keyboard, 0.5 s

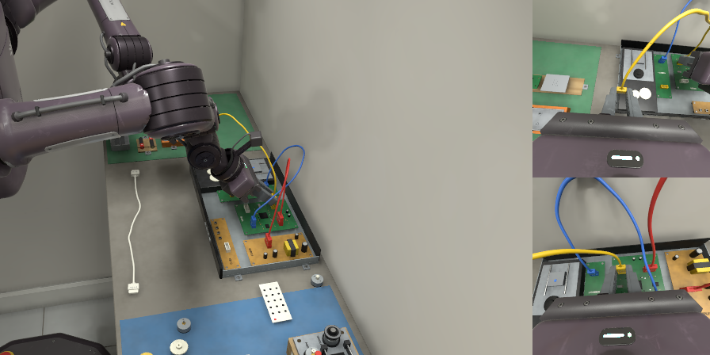R 60 729 926, 68 70 21, 28 2 -96, 16. L -106 687 1061, 68 71 19, 27 0 -96, 16. Base. Camera 774, 4 59 81, 100 -7 0

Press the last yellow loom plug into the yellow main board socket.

R> f11 x16 L> x16
